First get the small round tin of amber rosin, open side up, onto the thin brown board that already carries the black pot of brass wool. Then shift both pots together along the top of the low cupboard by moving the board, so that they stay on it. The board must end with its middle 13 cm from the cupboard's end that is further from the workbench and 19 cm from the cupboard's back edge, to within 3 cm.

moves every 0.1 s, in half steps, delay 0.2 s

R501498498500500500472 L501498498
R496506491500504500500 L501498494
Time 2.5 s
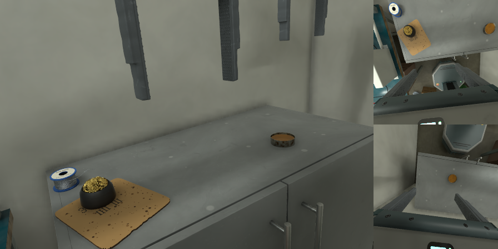C518 R575508430500600500414500449128e652453395 L499516339500600500586500551128e441462278

R489516483498512499500 L505498487
R476538469496522500500 L507498474
R463556455494532499500 L510498465
R455574445494538499500 L514498453
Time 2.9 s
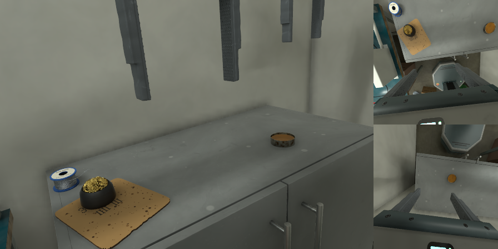C518 R573511428500600499411500454100e651454396 L500516337500600500586500551128e441462277

R452580442494540499500 L519498444
R454586443491542500500e468528512 L521498436
R457588445491542500500 L523500433
R460594448491542500500 L523500433e493488471
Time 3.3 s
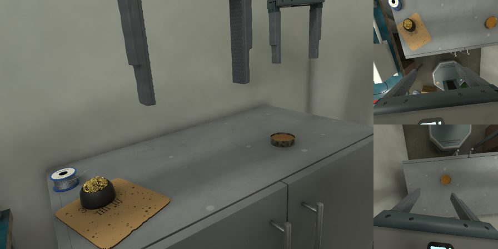C518 R565524418501600495403499476100e646459398 L502516328500600500586500552128e439461273

R462598454493540501500 L523500433e494490474
R468600462493542501500 L523498437e495490477
R474602468493542501500 L522498444
R485590478494538499500 L517498457
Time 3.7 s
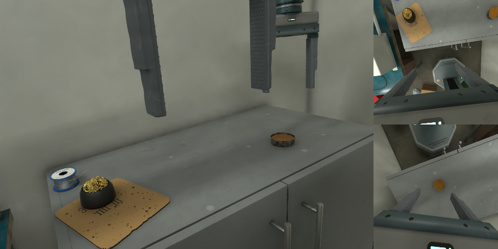C518 R558542410499599490400499502100e641465400 L506516317500600500586500551128e438459268

R492572486494530499500 L511498467
R497546494496518500500 L507498479
hold
hold
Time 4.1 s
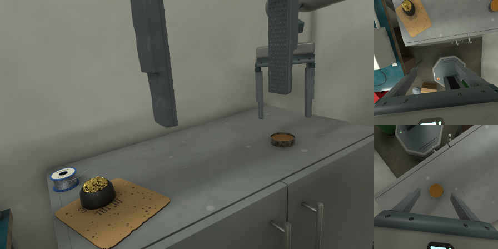C518 R555556408498599486402501521100e639472402 L508516311500600500586500552128e438458266

hold
hold
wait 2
R502496496 L502498496
hold
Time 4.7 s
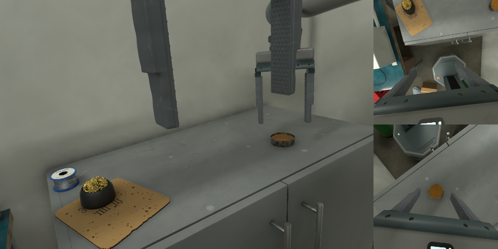C518 R555557408497599486402500522100e639472402 L508516310500600500586500551128e438458265

hold
hold
R501500498
R501512498
R501528498
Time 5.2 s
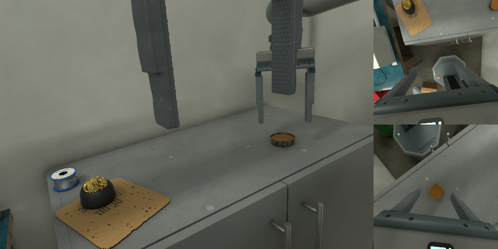C518 R555557407497599486402500522100e640472402 L509516310500600500586500551128e438458265

R501548498
R499556497e486526504 L503498499
R499552497
R498538499502502501460
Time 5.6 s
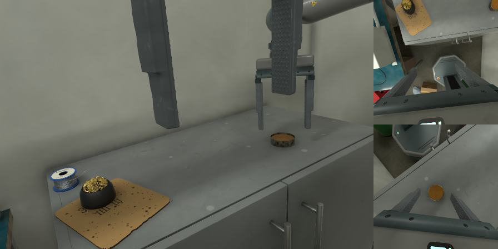C518 R555564407498599486402501522100e639476402 L509516310500600500586500551128e438458265

R501522498502502501460
R501510498502500501460
R503502499500500500460
R503500499500500500490
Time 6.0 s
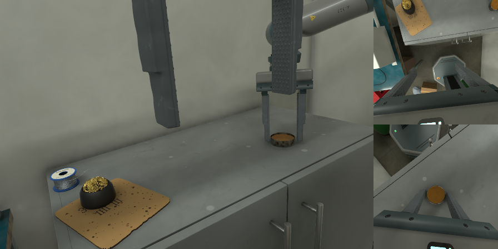C518 R555569407497599487403500523060e638478403 L509516310500600500586500551128e438458266

R501500498500500500490
R501500498500500500490 L501498498
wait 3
R501484498
R501464498
R494430494500506500500
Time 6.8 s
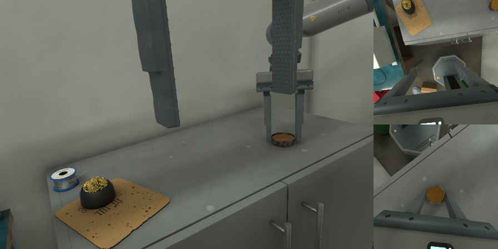C518 R555569407497599487403500523059e638478403 L509516310500600500586500551128e438458265

R483412486500514500500
R456416469500526500500
R429440451500534500500e441460490
R409468438500538500500e419470490
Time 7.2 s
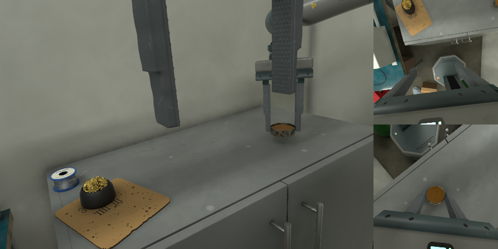C518 R553558406496599487404500528059e637471402 L509516310500600500586500551128e438458265

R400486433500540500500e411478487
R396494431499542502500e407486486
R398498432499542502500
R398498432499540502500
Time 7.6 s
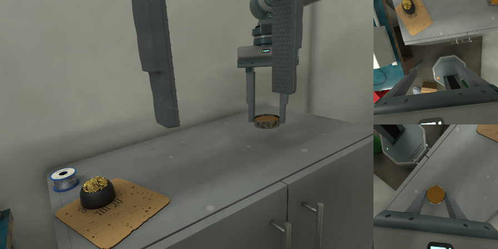C518 R537552396494599488413501549059e623466399 L509516310500600500586500551128e438458265

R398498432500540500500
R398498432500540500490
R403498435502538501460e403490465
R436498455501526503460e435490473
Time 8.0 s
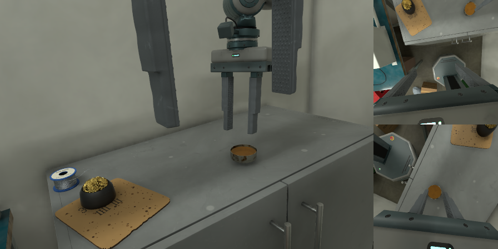C518 R521552386492599489426501567049e610465396 L509516310500600500586500551128e438458266

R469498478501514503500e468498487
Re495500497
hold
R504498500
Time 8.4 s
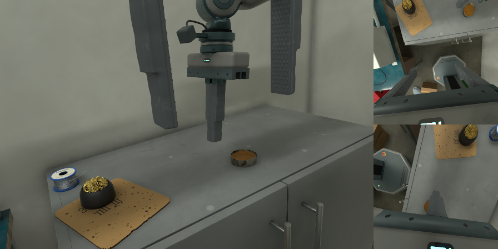C518 R508552377490599492439500579000e597463391 L508516310500600500586500551128e438458266

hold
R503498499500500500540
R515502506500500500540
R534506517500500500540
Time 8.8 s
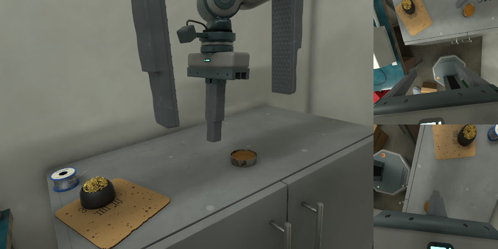C518 R508552377489599491439500579000e597463391 L509516310500600500586500551128e438458265

R561514531500500500540
R582518541500500500540
R584518542499500502526
R572514535
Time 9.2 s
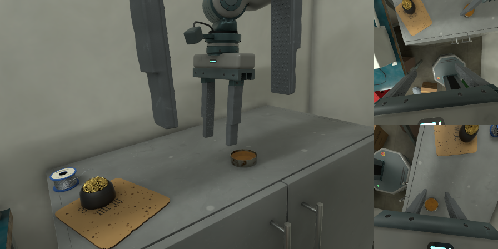C518 R514554381489599492439500579085e605463395 L508516310500600500586500551128e438458265

R546508521500500500500
hold
R506500501
hold
